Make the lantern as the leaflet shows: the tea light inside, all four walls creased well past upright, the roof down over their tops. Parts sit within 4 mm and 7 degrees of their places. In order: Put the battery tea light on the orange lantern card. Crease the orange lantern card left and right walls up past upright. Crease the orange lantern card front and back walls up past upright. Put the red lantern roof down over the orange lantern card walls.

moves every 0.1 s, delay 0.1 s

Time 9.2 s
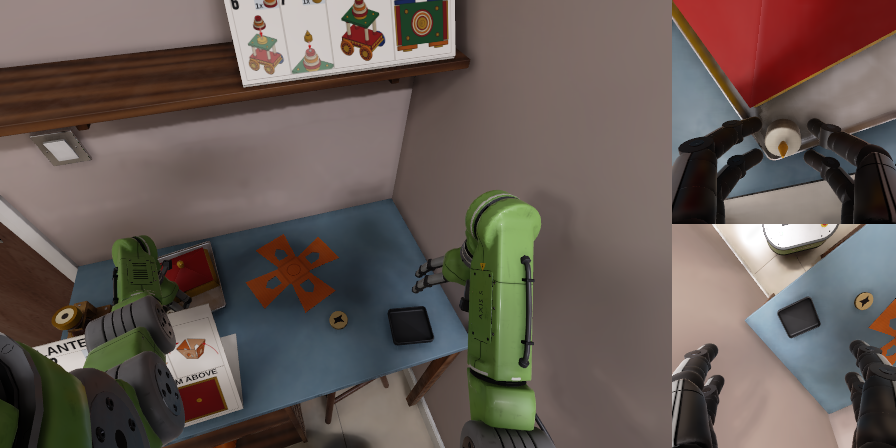C550 R559649330504599511405500532126t518426647i518574647m482574647r482426647e552623255 L384716348499599487600500496044t518530647i518470647m482470647r482530646e422622296

Lt500495500i500505500m500505500
Lt500495500i500505500m500501500r500495500
Lt500495500i500505500m500499500r500495500
Lt500495500i500505500m500499500
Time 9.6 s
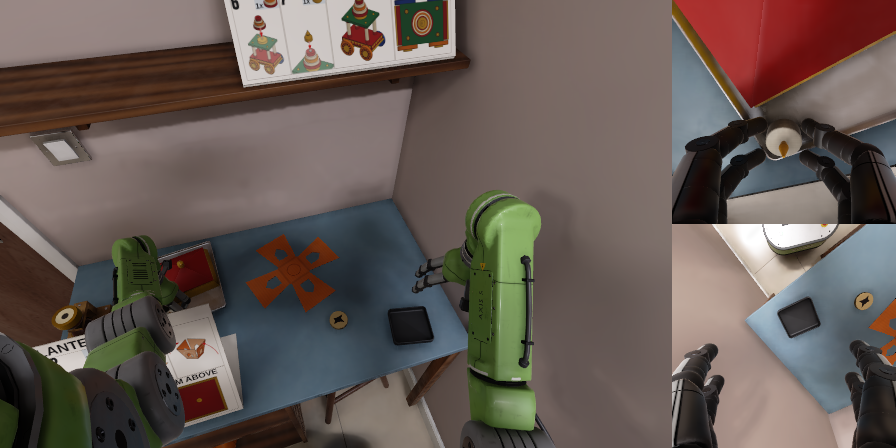C550 R559649330504599511405500532126t518426647i518574647m482574647r482426647e552623255 L384716348499599487600500496031t518523647i518476647m482473647r482524646e422622296

Lt500495500i500505500r500495500
Lt500495500i500505500r500496500
Lt500495500i500505500r500496500
Lt500495500i500505500r500495500
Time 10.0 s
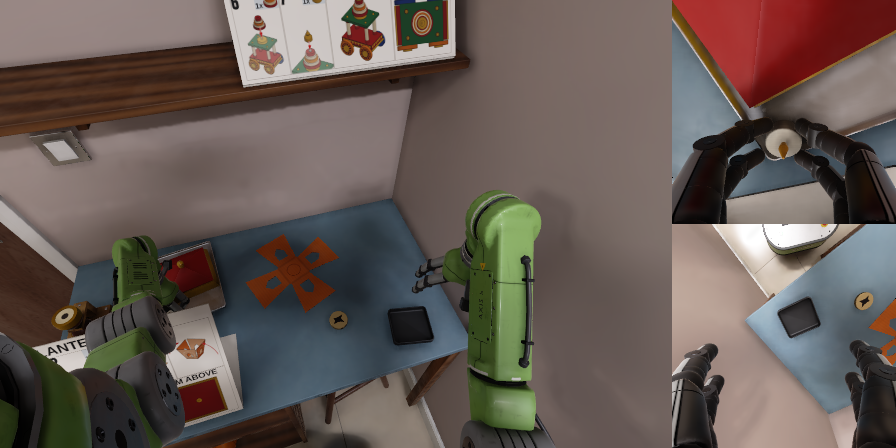C550 R559649330504599511405500532126t518426647i518574647m482574647r482426647e552623255 L384716348499599487600500496019t518517647i518482647m482472647r482519646e422622296

Lt500495500i500501500
Lt500497499i500505498m500505499r500496499
Lt500494497i500512495m500512497r500491496
Lt500490495i500519492m500518495r500486494
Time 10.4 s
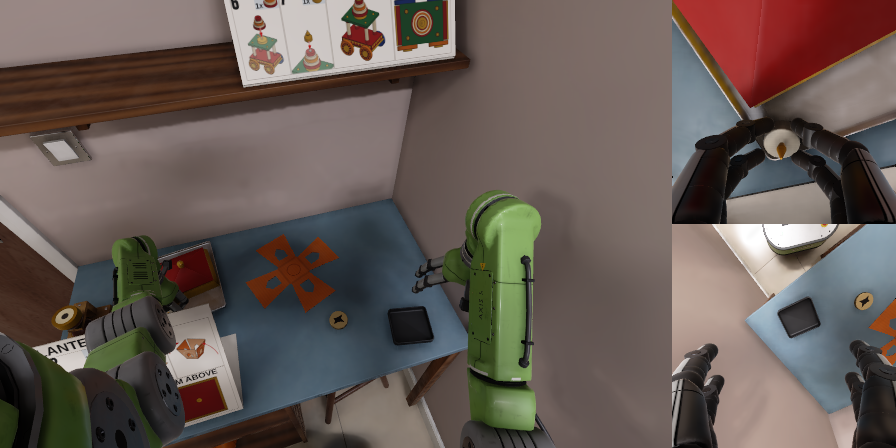C550 R559649330504599511405500532126t518426647i518574647m482574647r482426647e552623255 L384716348499599487600500496015t518513647i518483647m482473647r482515646e422622296

L501497499t500493496i500516493m500513496r500489495
L500493499t500496498i500512495m500504499r500492497
L500487498t499498499
L501480498r500490496
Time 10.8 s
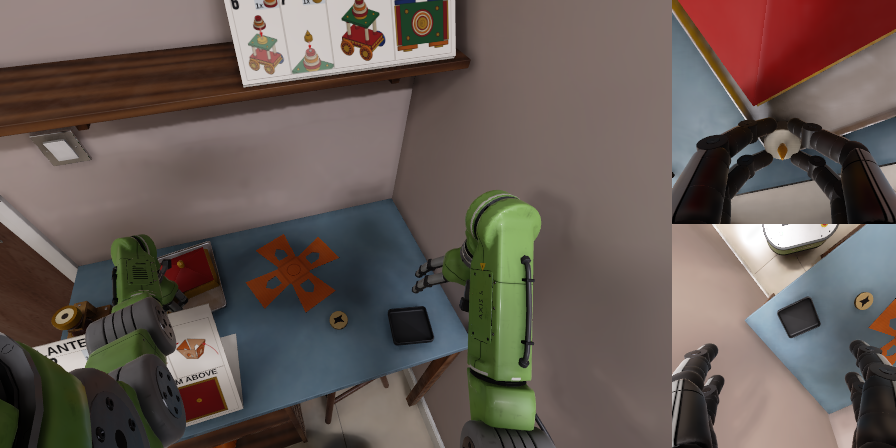C550 R559649330504599511405500532126t518426647i518574647m482574647r482426647e552623255 L384714348499599487600500496009t519511645i518485646m482481645r482515646e422622295

L504476498500499500500t499497499i500512496m500504499r500489496
L509473497500497500500t500496498i500514494m500506498r500488495
L519476495500492500500t500494498i500516494m500508498r500487495
L532483493501487500500i500516493m500509497r500486495
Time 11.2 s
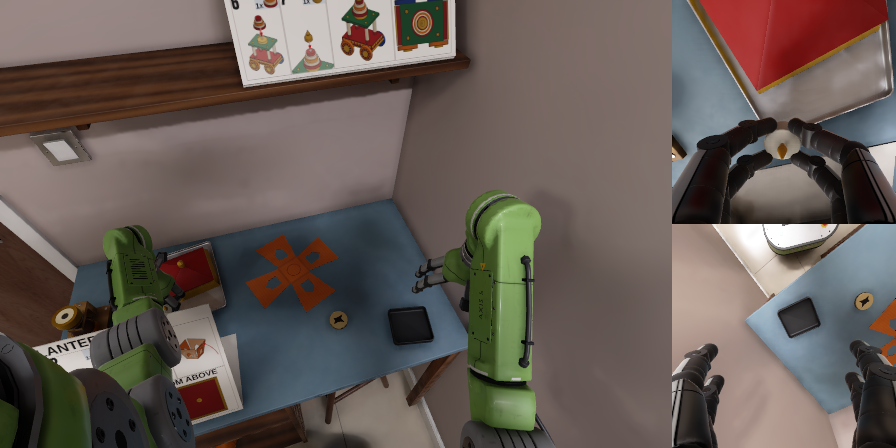C550 R559649330504599511405500532126t518426647i518574647m482574647r482426647e552623255 L386704347499599488600500499010t519511645i518485646m482481645r482515645e425623291

L541490494501483500500
L546493496500482500500
L547494499500481500500
L548493502500482500500
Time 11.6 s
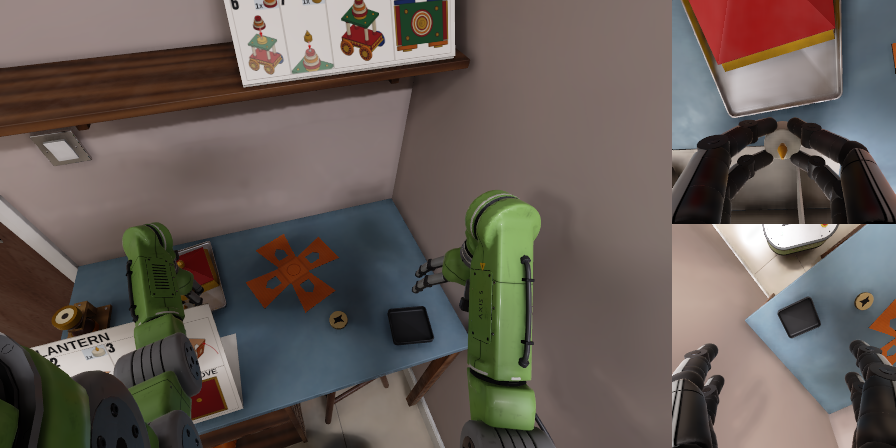C550 R559649330504599511405500532126t518426647i518574647m482574647r482426647e551623255 L403700346501599490597501523009t519510645i518485646m482482645r482515646e434628283

L549492504501482500500
L550490506501482499500
L550488508500482499500
L550485510500483499500
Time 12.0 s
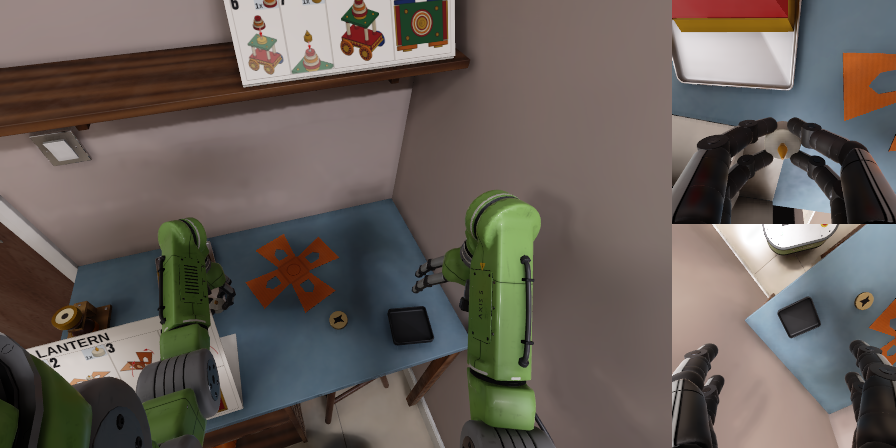C550 R559649330504599511405500532126t518426647i518574647m482574647r482426647e551623255 L424696348504600492588501548009t519510645i518485646m482482645r482515646e442630279

L549484511500483499500
L548483512500484499500
L547481514500485499500
L546479514500485499500
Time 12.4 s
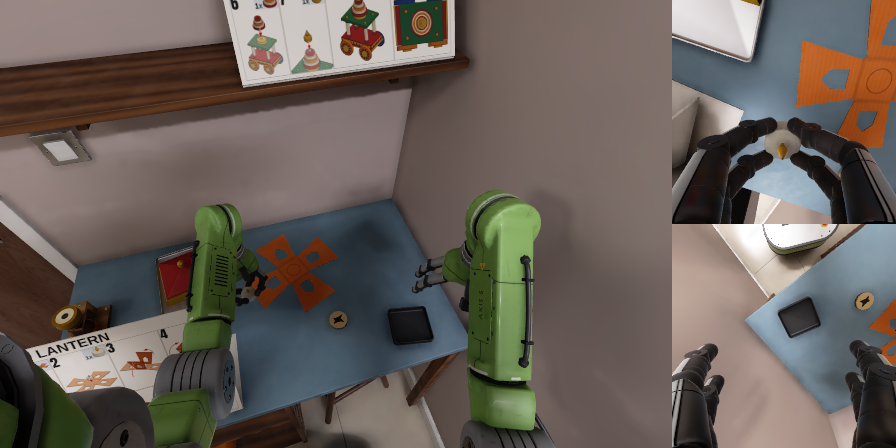C550 R559649330504599511405500532126t518426647i518574647m482574647r482426647e551623255 L444690353506600493574501568009t519510645i518485646m482482645r482515646e448630280

L545479515500485499500
L545477516500486499500t499496498i501514494m501507497r501488495
L544476516500487499500t499495498i501516493m501508497r501486494
L542475517500487499500i501517493m501508497r501486494
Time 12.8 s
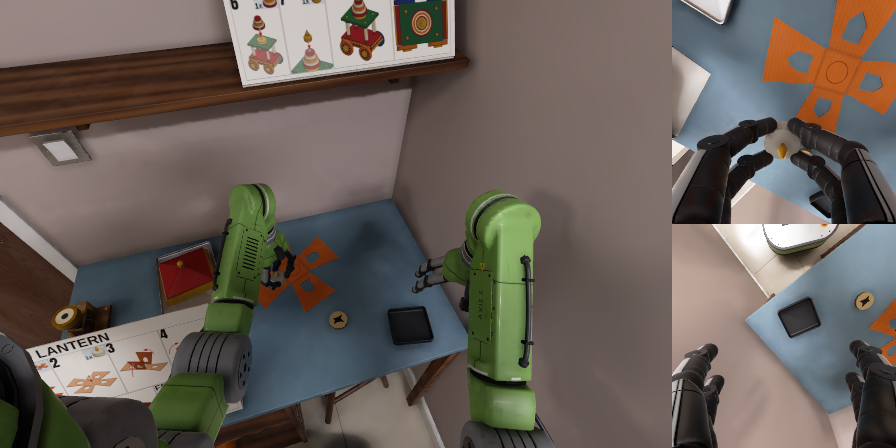C550 R559649330504599511405500532126t518426647i518574647m482574647r482426647e551623255 L463681360507600494558501582009t519510645i518485646m482482645r482515646e453627286

L542475518500487498500t499496499i501515494m501507498r501488496
L541474518500488498500t499495498i501516493m501508497r501486494
L540473518500488499500t499497498i501514494m501506498r501489495
L540471519500488499500t499498499i501512495m501503499r501491496
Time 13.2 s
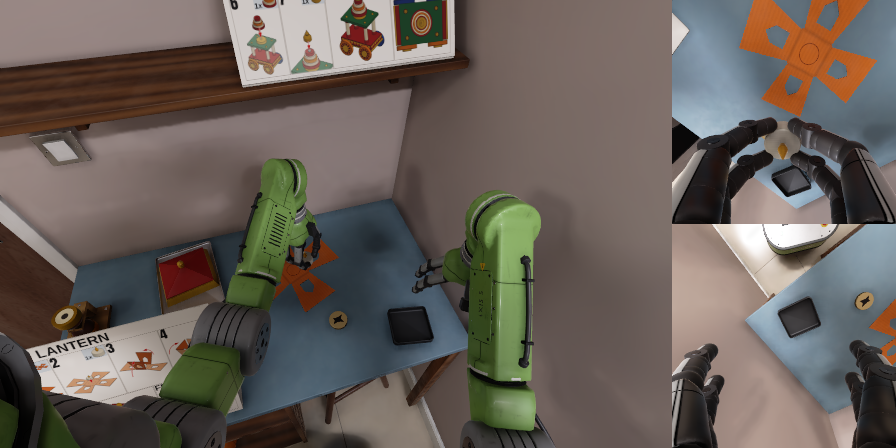C550 R559649330504599511405500532126t518426647i518574647m482574647r482426647e551623255 L481670368510599495542500591009t519511645i518485646m482482645r482515646e460622295

L539471519500489499500i501512495m501503499r501491497
L538470520501490499500t499497499i501513495m501505498r501489496
L533473518501491499500i501512495m501505498r501490496
L526479514500493499500i501514494m501506498r501488495
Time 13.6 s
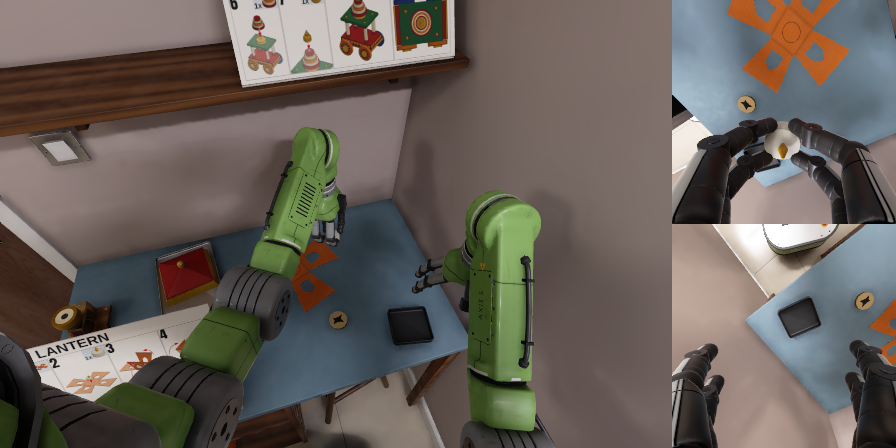C550 R559649330504599511405500532126t518426647i518574647m482574647r482426647e551623255 L498658377511599497527500596010t519511645i518486646m482481644r482515645e468613305

L516487508500496499500t499495498i501515494m501507498r501487495
L506494503t499498499i501511495m501503499r501491497
Li501511495m501503499r501491497
Li501511495m501503499r501491497
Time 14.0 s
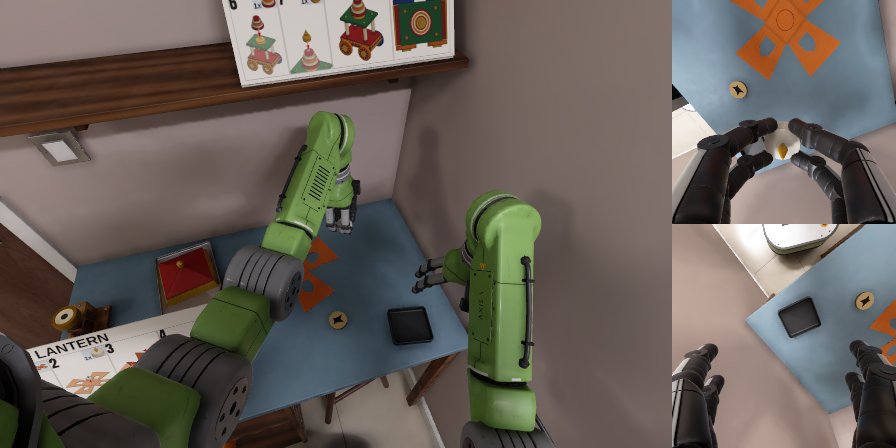C550 R559649330503599511405500532126t518426647i518574647m482574647r482426647e551623254 L503654380512599497522501598010t519511645i518486646m482481644r482515645e472607310

Li501511496m501503499r501491497
L499499499
hold
L498499499
hold
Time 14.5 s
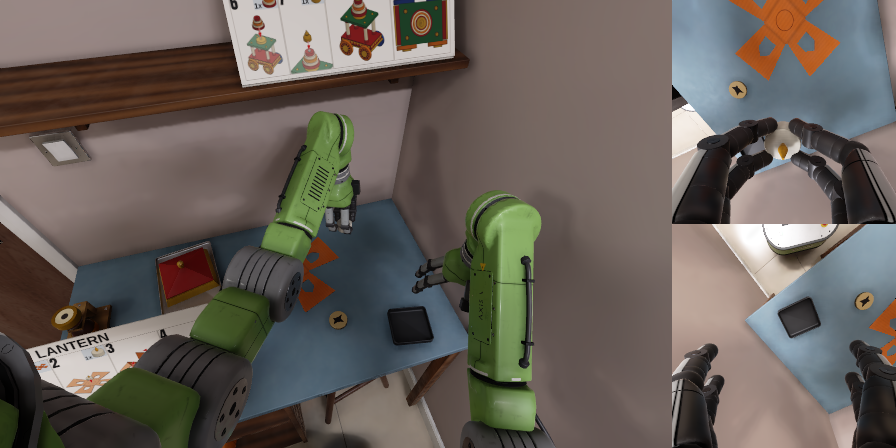C550 R559649330503599511405500532126t518426647i518574647m482574647r482426647e551623255 L503654380512599497522500598010t518512645i518486646m482481644r482515645e472607310

hold
hold
R499500499 L499501499
R500504499e500505502 L499505499e500504502
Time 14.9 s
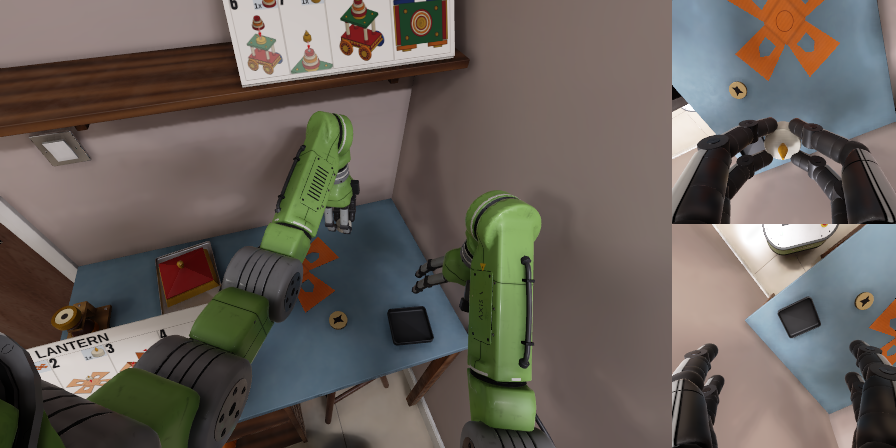C550 R559649330503599511405500532126t518426647i518574647m482574647r482426647e551623255 L503654380512599497522500598010t518512645i518486646m482481644r482515645e472607310

R500510499e500511502 L500510499e500510501
R500515499e500516501 L500515499500499500500e500516501
R499519499e500520501 L500519499e500519501
R499524499e500525501 L499524499e500522501
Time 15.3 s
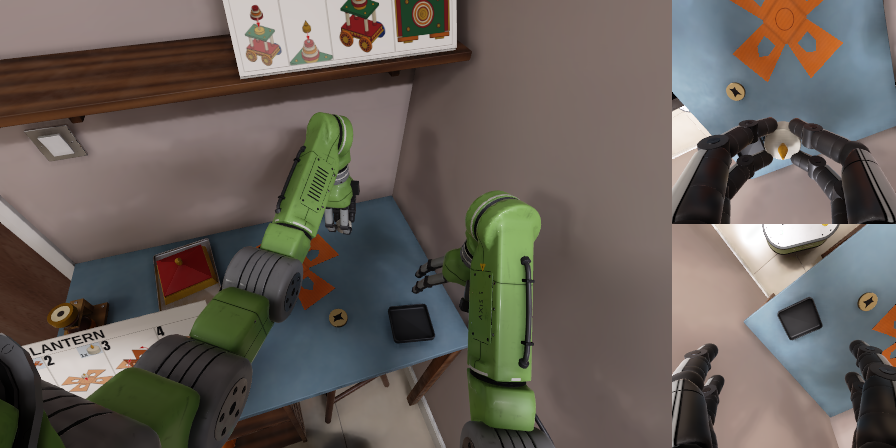C550 R559649330504599511405500532126t518426647i518574647m482574647r482426647e551622255 L503654380512599497521500598010t518512645i518486646m482481644r482515645e472606310

R499527499e500527501 L499526498e500524501
R500525499e500525501 L499525498e500524501
R500524498e500525501 L500524499e500523501
R500523498e500524501 L500522499i501511495m501504499r501490496e500522501
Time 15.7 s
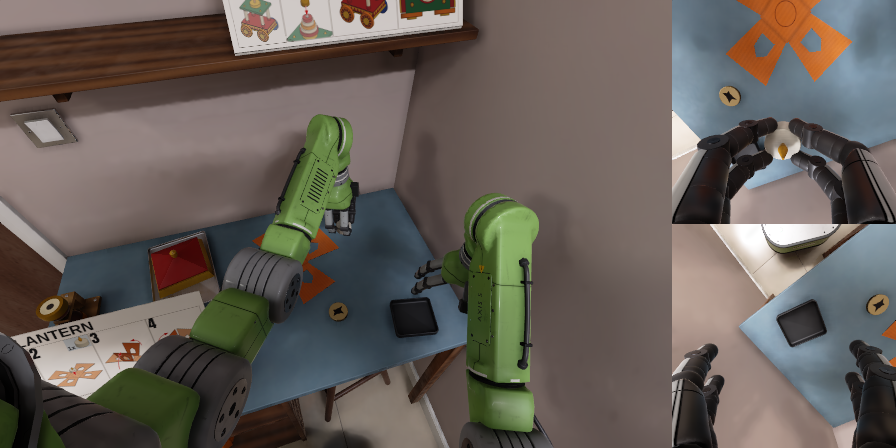C550 R559651330503599511405500532126t518426647i518574647m482574647r482426647e551623254 L503656380512599497521500598010t518512645i518486646m482481644r482515645e472606310

R500522499e500522502 L499521499e500521501
R500520499e500520502 L499519499e500521501
R500520499e500521502 L499520498e500521501
R499521499e500522502 L500521499i501511496m501504499r501491497e500521501
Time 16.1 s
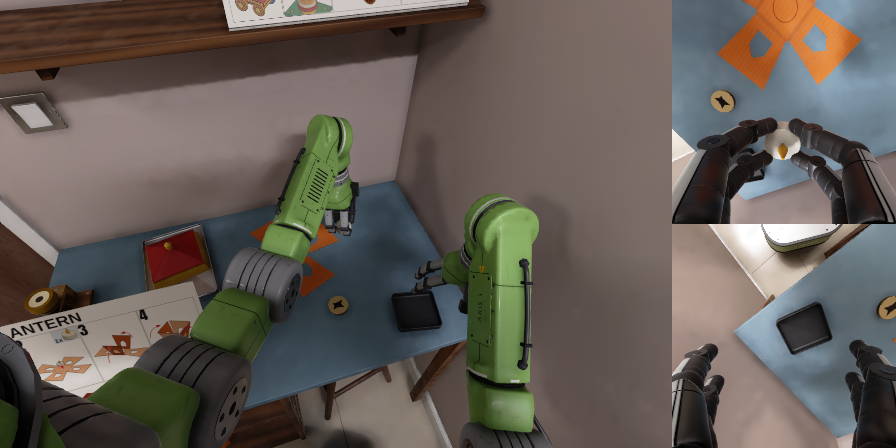C550 R559651330503599511405500532126t518426647i518574647m482574647r482426647e551623254 L503655380512599497521500598010t518512645i518486646m482481644r482515645e472607310

R499521499e500523502 L500522499i501512496m501504499r501491497e500521501
R500521499e500522502 L500521499i501512496m501504499r501490497e500521501
R500521499e500521501 L499520499i501512495m501504499r501490496e500521501
R499520499e500521501 L499520498i501511495m501504499r501490496e500521501
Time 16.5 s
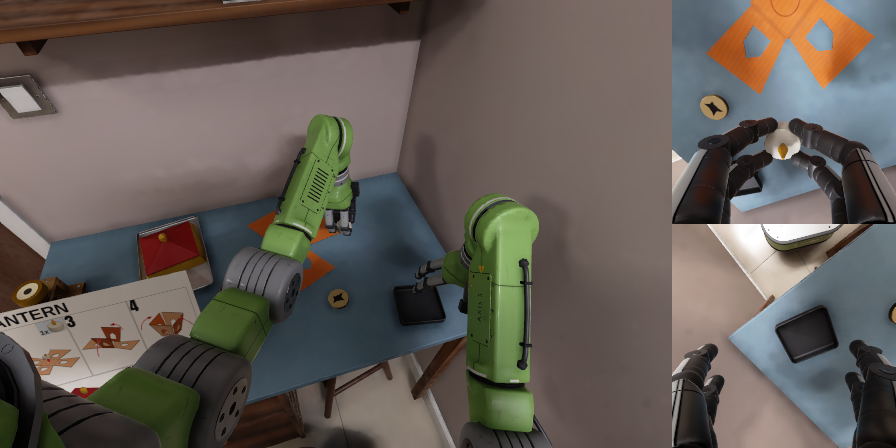C550 R559651330503599511405500532126t518426647i518574647m482574647r482426647e551623255 L503656380512599497521500598010t518512645i518486646m482481644r482515646e472606310

R499520499e500521502 L499520499e500520501
R500520499e500521502 L500520499e500520501
R500520499e500521501 L500520499e500520501
R500520499e500521501 L500520499e500520501
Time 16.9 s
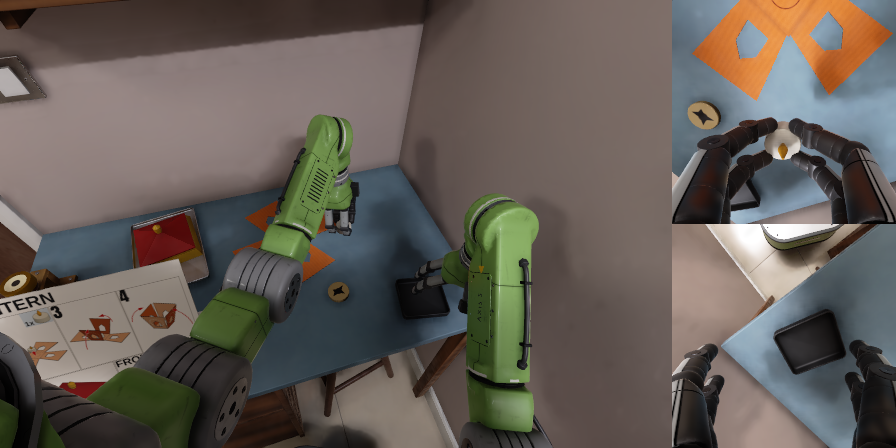C550 R559651330504599511405500532126t518426647i518574647m482574647r482426647e551623255 L503656381512599497521500598010t518512645i518486646m482481645r482515645e472607310

R500519499e500520501 L499518499e500519501
R500515499e500517502 L499515499e500518501
R499510499e500512502 L499510499e500514502
R499505499e500506502 Le501507501
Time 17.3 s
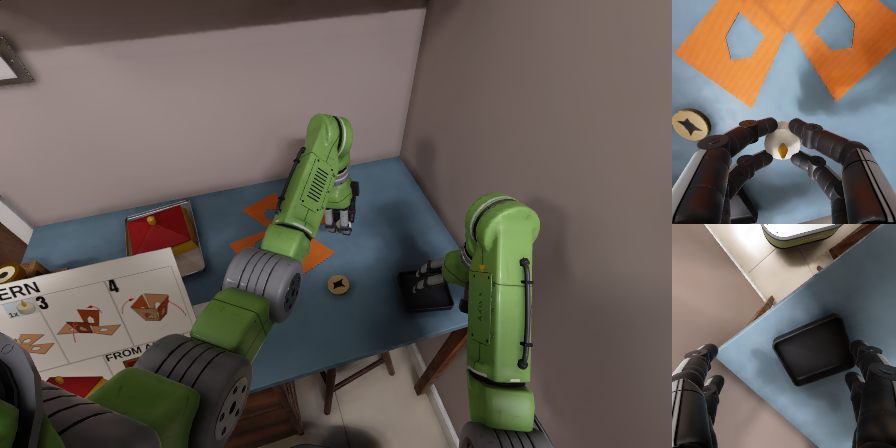C550 R559650330504599511405500532126t518426647i518574647m482574647r482426647e551623255 L503655380512599497521500598010t518512645i518486646m482481645r482515645e472607310

hold
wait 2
L500500499
hold
Li501512495m501504499r501490497 B502497506
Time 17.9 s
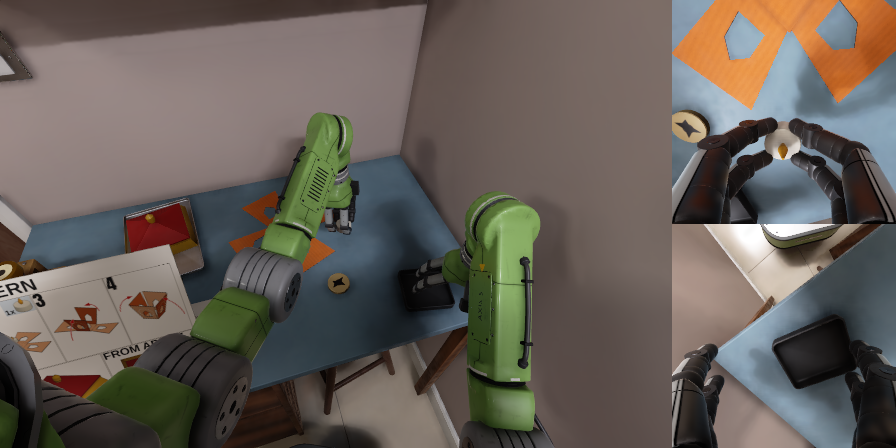C550 R559650330504599511405500532126t518426647i518574647m482574647r482426647e551624255 L503655381512599497521500598010t518512645i518486646m482481645r482515645e472608310

B506490519
B511482536
B516475551
B520470562
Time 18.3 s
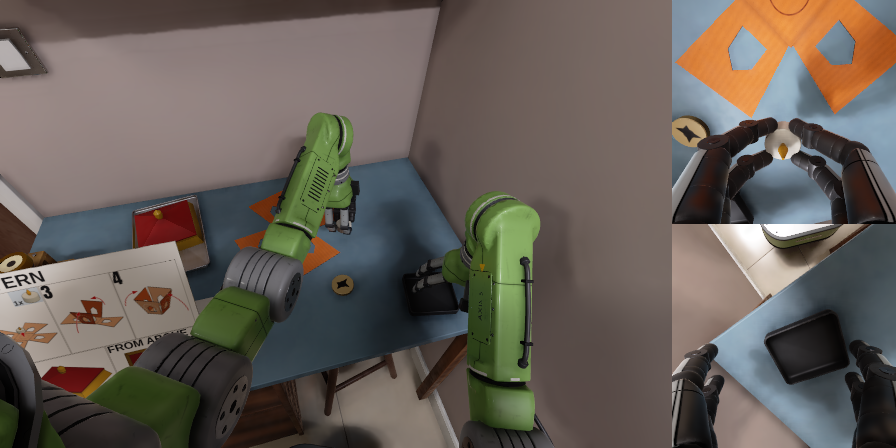C550 R560650331504599512405500532126t518426647i518574647m482574647r482426647e552624256 L504654381512599497521500598010t518512645i518486646m482481645r482515646e473608311

Li501512495m501504499r501490496 B522467569
B523466572
B523466570
B521469565
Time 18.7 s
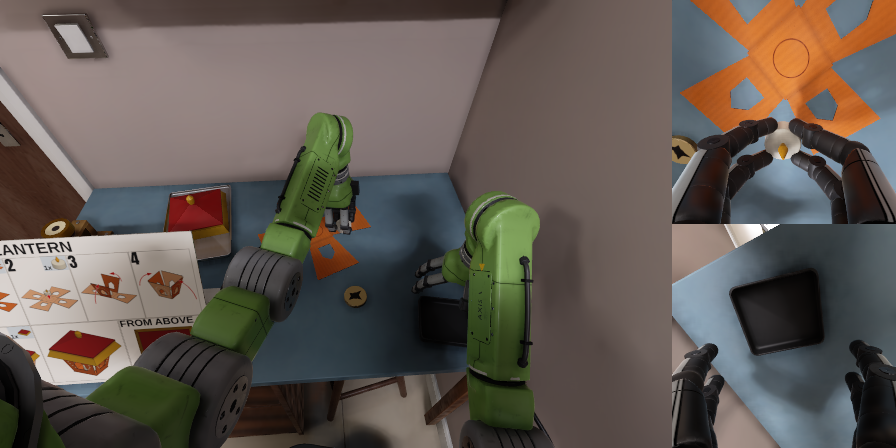C550 R559650330503599511405500532126t518426647i518574647m482574647r482426647e551624255 L503655381512599497521500598010t518512645i518486646m482481645r482515646e471608310

B517474555
B513480543
B508487527
hold
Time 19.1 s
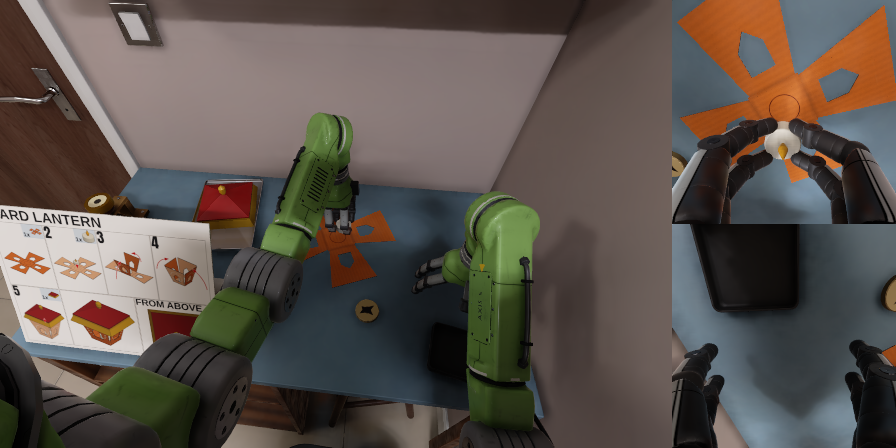C550 R559650330503599511405500532126t518426647i518574647m482574647r482426647e550623254 L503655380512599497521500598010t518512645i518486646m482481645r482515646e471608309

R498498498
hold
hold
hold
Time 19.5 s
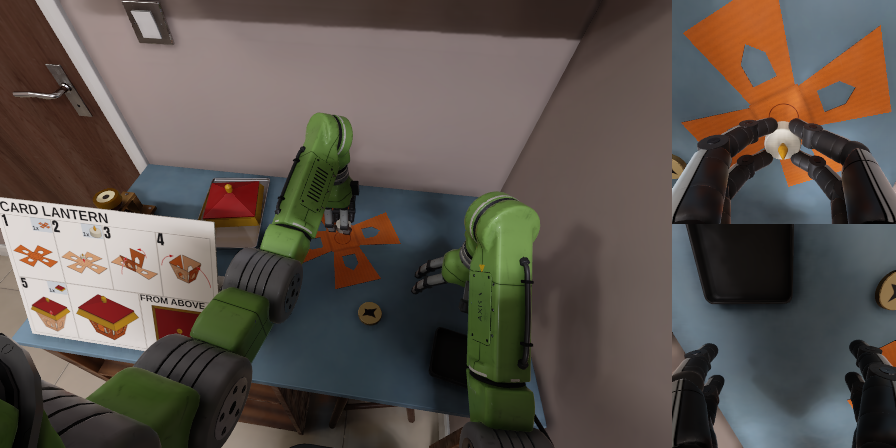C550 R559650330504599511405500532126t518426647i518574647m482574647r482426647e551623255 L503655380512599497521500598010t518512645i518486646m482481645r482515646e472608310

L501501500
L500507500
L499513499
L498517499
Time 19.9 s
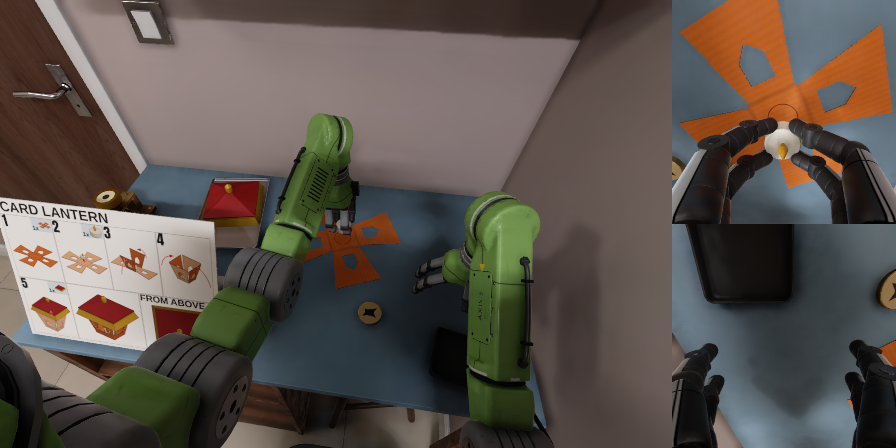C550 R559650330503599511405500532126t518426647i518574647m482574647r482426647e551623255 L503656381512599497521500598010t518512645i518486646m482481645r482515646e472608310

L498517499
L499514499
L500509499
L500506499
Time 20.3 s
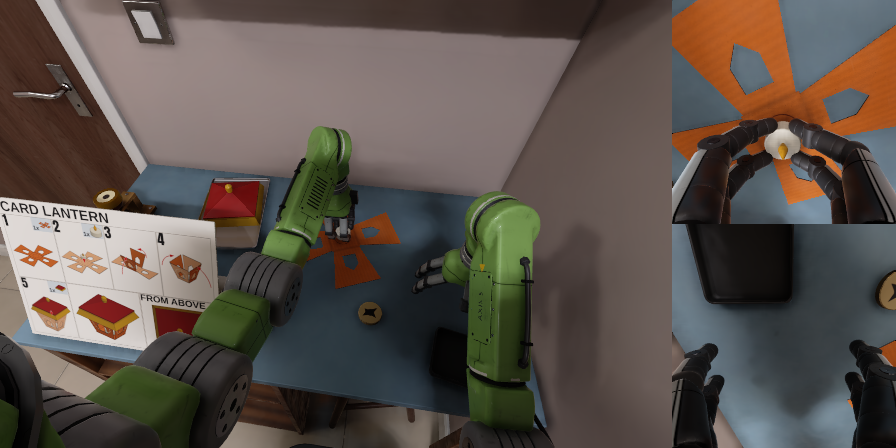C550 R559650330504599511405500532126t518426647i518574647m482574647r482426647e551624255 L503663381512599497521500598010t518512645i518486646m482481645r482515646e472611310

L500503499
L499501499
L499500499
hold
hold
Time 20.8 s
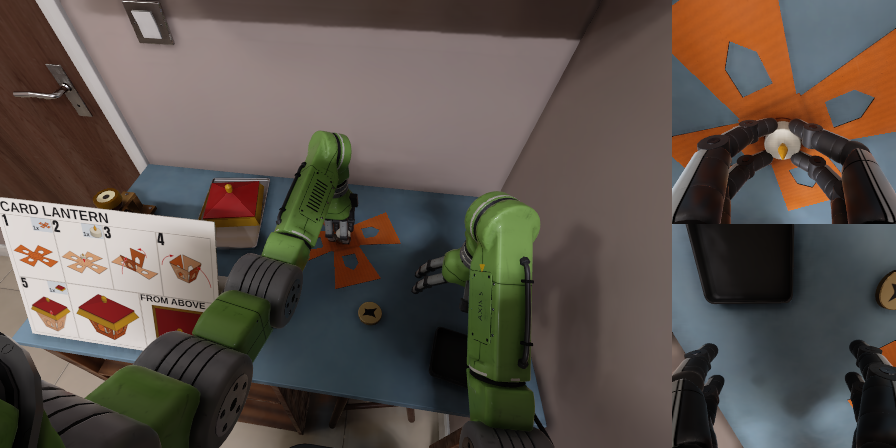C550 R559650330503599511405500532126t518426647i518574647m482574647r482426647e551624255 L503665381512599497521500598010t518512645i518486646m482481645r482515645e472611309

hold
Rt500501500
Rt500517507i500492504m500492504r500508504
Rt500550510i500474509m500474509r500526509
Rt500580502i500450510m500450510r500550510
Rt500594479i500450506m500450506r500550506
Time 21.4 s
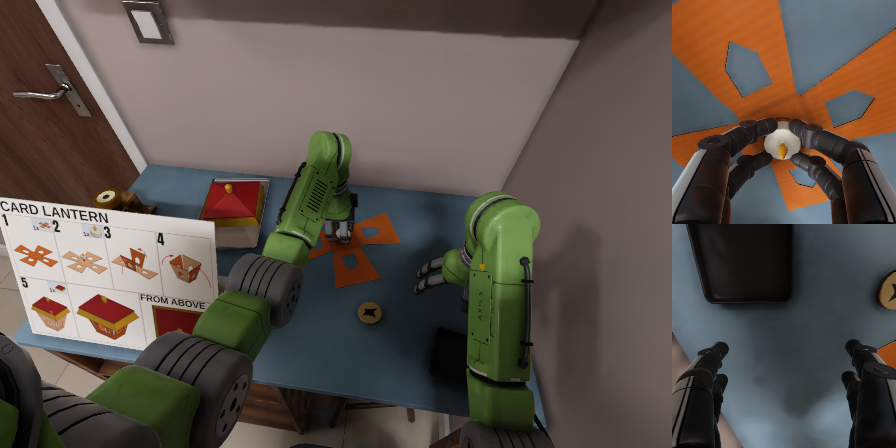C550 R559650330503599511405500532106t518445654i518566650m482566650r482434650e551624255 L503665381512599497521500598010t518512645i518486646m482481645r482515645e472611309

Ri500457501m500457501r500543501
Rt500533481
Rt500513491i500487499m500492499r500508499
Rt498507495i500478496m500492496r500508496
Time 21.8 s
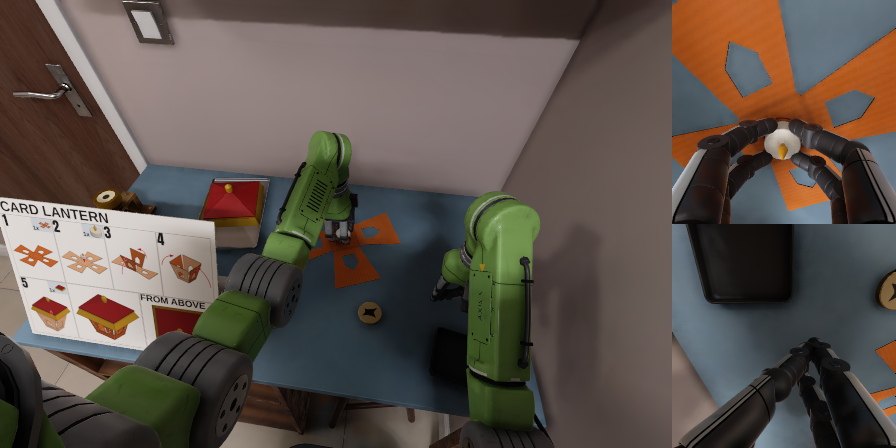C550 R559650330503599511405500532000t518523644i518533658m482515657r482485657e551624255 L503665381512599497521500598010t518512645i518486646m482481645r482515645e472611309

Rt492499498i500476485m500494486r500506486
Rt487486501i500477466m500497466r500503466
Rt485479501i500482457m500503460r500497460
Rt489481501i500489461m500504465r500496465
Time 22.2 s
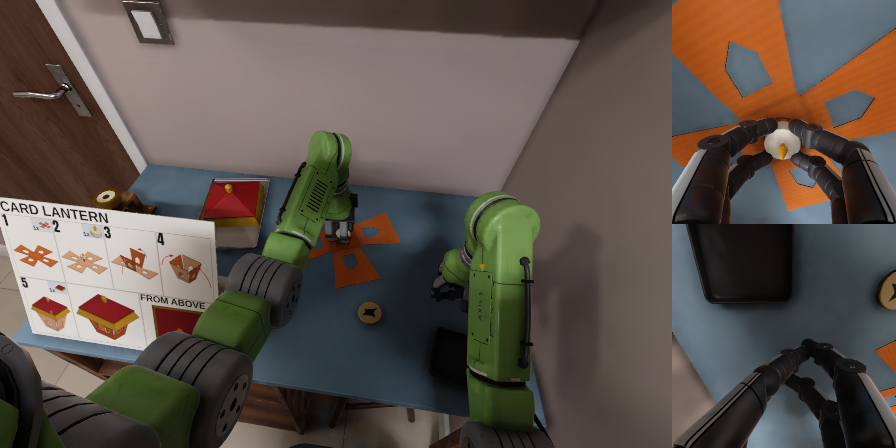C550 R559650330503599511405500532000t511517645i518524650m482506644r482494644e551624255 L503665381512599497521500598010t518512645i518486646m482481645r482515645e472611309

Rt496491500i500501478m500505482r500495482
Rt498496500m500502496r500498496
Rt499499500i500502497m500502498r500498498
Rt499500500m500501498r500499498 Lt500498500i501509496m501503499r501492497
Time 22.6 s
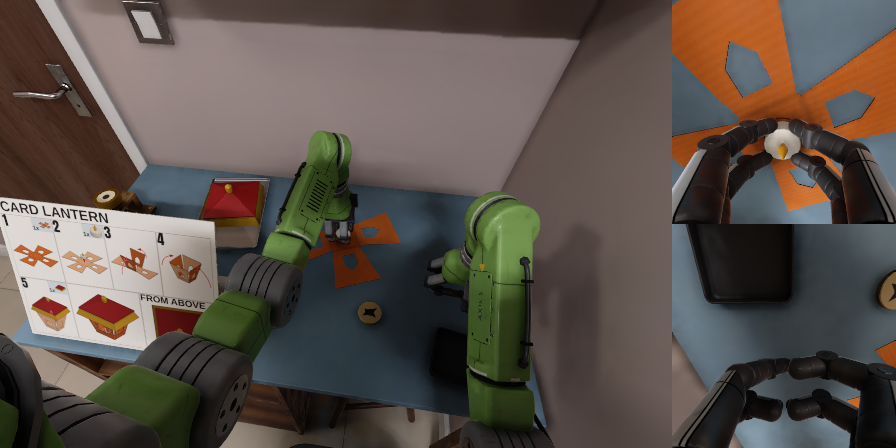C550 R559650330503599511405500532000t501500646i518512610m482510610r482490610e551624255 L503665381512599497521500598010t518512645i518486646m482481645r482515645e472611309

Ri500500499 Lt500499500i500503499m500501500r500497499
Rt500501500 Lt500501500i500499500m500499500r500501500
Rt500500501 Lt500502500i500499500m500498500r500501500
Rt500500501i500499499 Lt500503500i500498500m500498500r500502500
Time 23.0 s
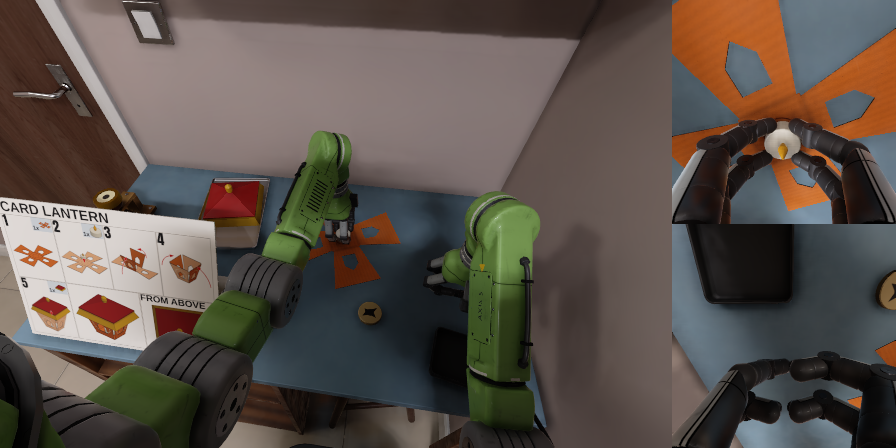C550 R559650330503599511405500532000t500500646i518512609m482511608r482489608e551624255 L503665381512599497521500598011t519512645i518485646m482481645r482516646e471611309

Lt500503500i500498500m500497500r500502500
Lt499507500i500494500m500495500r500504500
Lt499509501i500493500m500494501r500505500
Lt500507501i500495500m500496501
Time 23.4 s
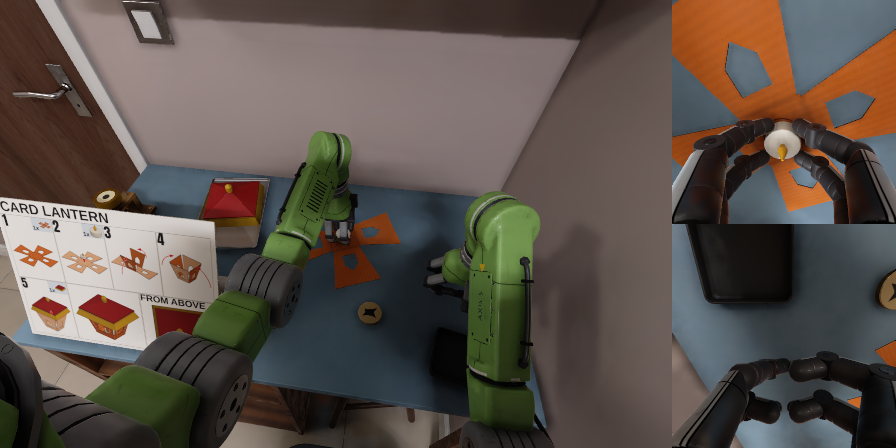C550 R559650330503599511405500532000t500500647i518512608m482511608r482489608e551624255 L503665381512599497521500598018t519516645i518482646m482477645r482519646e472611309

Lm500499502r500502501
L500498499m500502501
L500493499m500503500
L499487499m500503500
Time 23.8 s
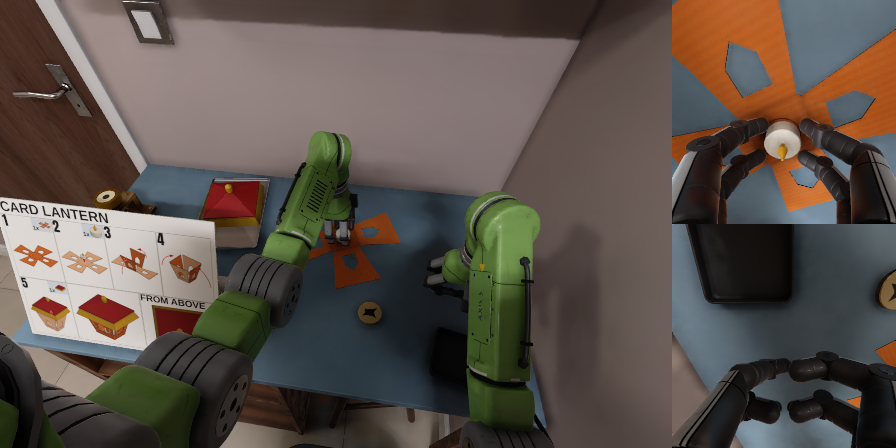C550 R559650330503599511405500532000t500500647i518512608m482511608r482489608e551624255 L503665381512599497521500598030t519523646i518477646m482474647r482523647e472611309

L499478499
R499499500 L499473499500499500500
R497499507500499500500 L497474498500493502500
R494500516500498500500e500496517 L494479497499486504500
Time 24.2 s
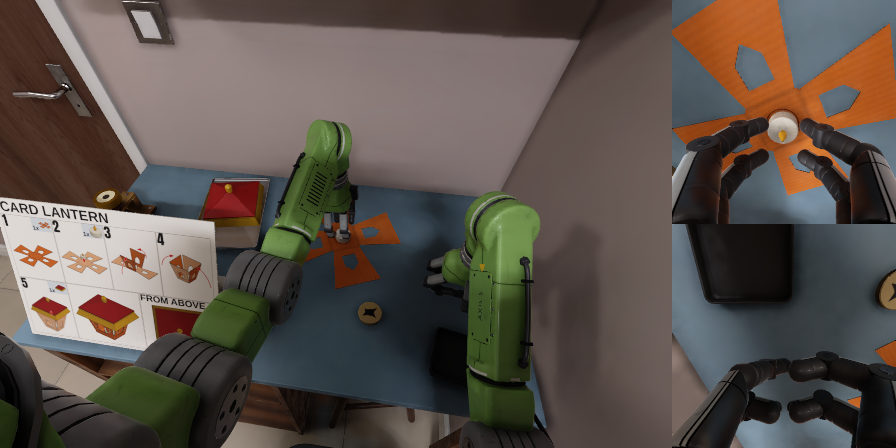C550 R559650330503599511405500532000t500500647i518512608m482511608r482489608e551623255 L503657381512599498520500598030t519523646i518477646m482477647r482523647e472609310

R491502526499496501500 L490486496499477505500
R489505532499495501500 L487491495500470506500
R488506534500495501500 L485496495500467506500
R488505533500495501500 L484497495501467505500
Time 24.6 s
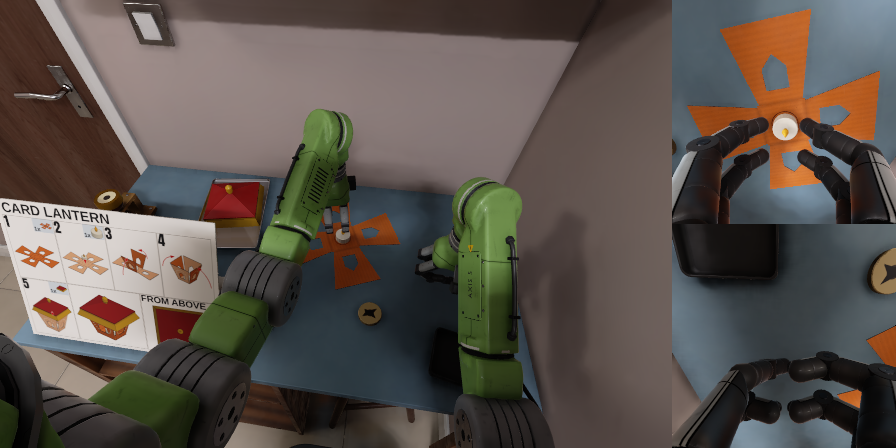C550 R556652340502600509404499527000t500500647i518511608m482511608r482489608e551623265 L499651380506600500489500599030t519523646i518477646m482477647r482523647e471609308

R489505532500494501500 L483499495502466505500
R489505531501494501500 L483501494502466504500
R490505531501494501500 L482502494503466503500
R490504530501495501500 L481503495503466502500
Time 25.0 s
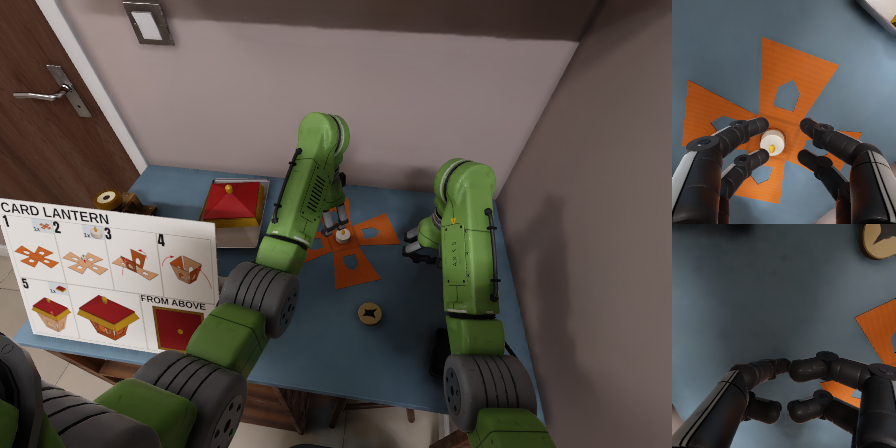C550 R551655354500600508402498519000t500500647i518511608m482511608r482489608e550621277 L492651378498600504443496582030t519523646i518477646m482477647r482523647e470612305

R491504529500495501500 L481504495503466501500
R491504528500494501500 L481504495504467500500
R491503526501494502500 L480506495504467499500
R491503525501494502500 L479506496504466498500
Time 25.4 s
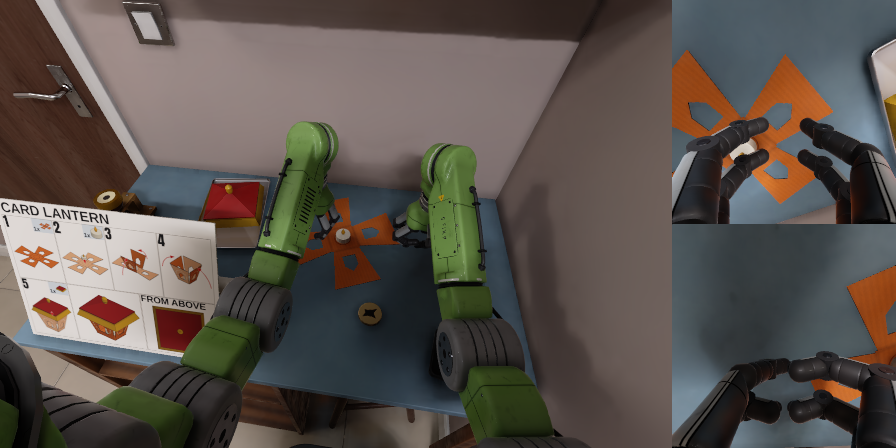C550 R547657367498600507401497511000t500500647i518511608m482511608r482489608e549617289 L484653376494600508411492545030t519523646i518477646m482477647r482523647e467618302

R493503524501494501500 L479507495504466498500
R493503524501494501500 L479507495505467497500
R493503523501494501500 L478508495504467496500
R494502521501495502500 L478509496504468495500
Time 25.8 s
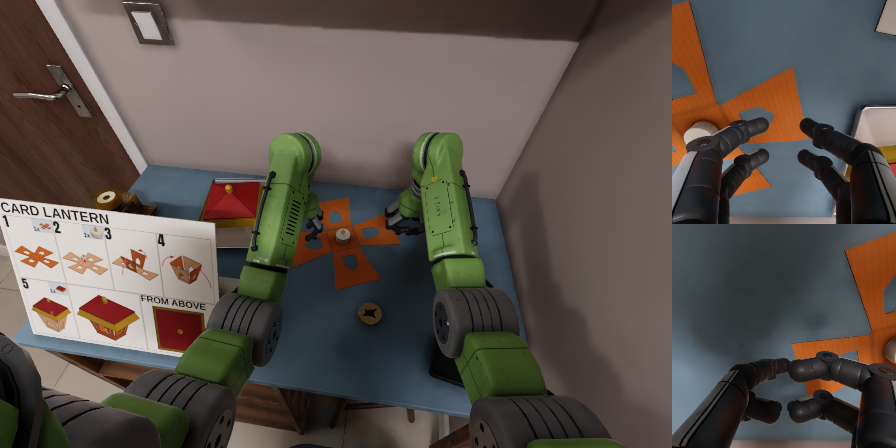C550 R544659378495600506400495502000t500500647i518511608m482511608r482489608e548611298 L475656375494599511400494496030t519523646i518477646m482477647r482523647e463624298

R496502515501496501500 L481509497503473496500
R498503510501497501500 L486508497502481497500
R499502504 L493504497501490498500
R501500501501499500500 L498501498
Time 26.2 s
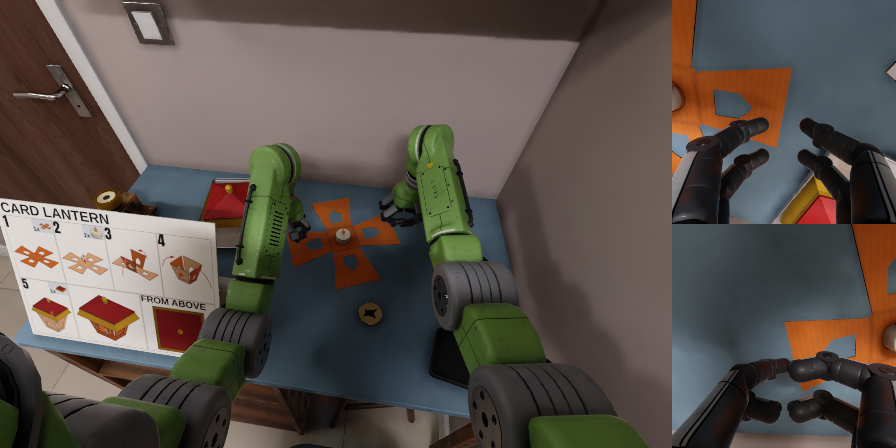C550 R541660385493600505400494496000t500500647i518511608m482511608r482489608e548605304 L467660374495599513409501458030t519523646i518477646m482477647r482523647e459628295

hold
hold
R500499498
hold
